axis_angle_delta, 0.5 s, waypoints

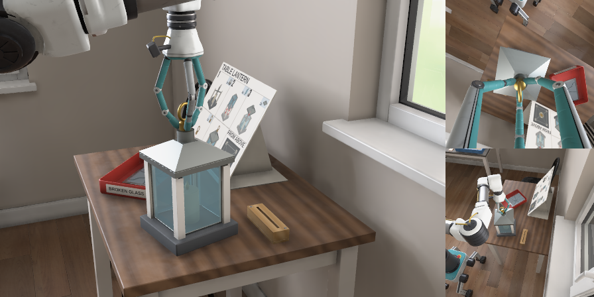R 365 -541 260, 0 0 -100, 100 0 0, 20, tips 0 -16 199, 14 8 199, -15 8 199. Base. Camera -696 -254 605, 89 -31 -35, -33 -94 -1

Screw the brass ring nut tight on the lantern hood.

position: 0.0 0.0 0.0; rotation: 0.00 0.00 -1.00 72.7; gripper: 0.5; thumb: 0.0 1.1 -0.3; index: -1.7 -0.7 -0.6; middle: 1.4 -0.9 -0.5
base: 0.0 0.0 0.0
